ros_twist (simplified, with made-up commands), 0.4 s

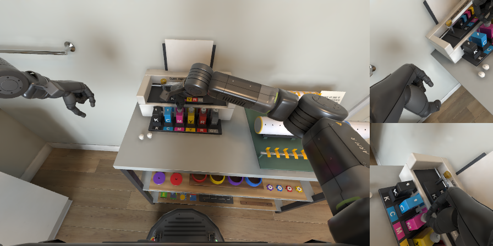R 527 25 121, 4 -1 -100, 86 51 3, 0, tips 15 41 122, 17 52 124, 6 44 72, -10 40 63, -21 39 57. L 441 343 192, 0 -1 -100, -96 27 -1, 21, tips 15 -22 124, 15 -72 126, 7 -44 74, -10 -40 66, -21 -39 59. Base. Head 0 50. Camera 79 2 565, 62 0 -78, 0 -100 0

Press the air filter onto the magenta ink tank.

right_twist: {linear: {x: -0.004, y: -0.001, z: -0.022}, angular: {x: 0.00, y: 0.00, z: 0.00}}
right_gripper: {position: 0.000}
right_thumb: {thumb_x: 0.000, thumb_y: 0.011, thumb_z: -0.001}
right_index: {index_x: 0.000, index_y: -0.010, index_z: -0.003}
right_middle: {middle_x: 0.000, middle_y: 0.000, middle_z: -0.014}
right_ring: {ring_x: 0.000, ring_y: 0.000, ring_z: -0.011}
right_little: {little_x: 0.001, little_y: 0.001, little_z: -0.009}
left_twist: {linear: {x: -0.002, y: 0.000, z: 0.001}, angular: {x: 0.00, y: 0.00, z: 0.00}}
left_gripper: {position: 0.021}
left_thumb: {thumb_x: 0.000, thumb_y: 0.000, thumb_z: 0.000}
left_index: {index_x: 0.000, index_y: 0.000, index_z: 0.000}
left_middle: {middle_x: 0.000, middle_y: 0.000, middle_z: 0.000}
left_ring: {ring_x: 0.000, ring_y: 0.000, ring_z: 0.000}
left_little: {little_x: 0.000, little_y: 0.000, little_z: 0.000}
cmd_vel: {linear: {x: 0.000, y: 0.000}, angular: {z: 0.000}}
head: {pan: 0.00, tilt: 0.00}
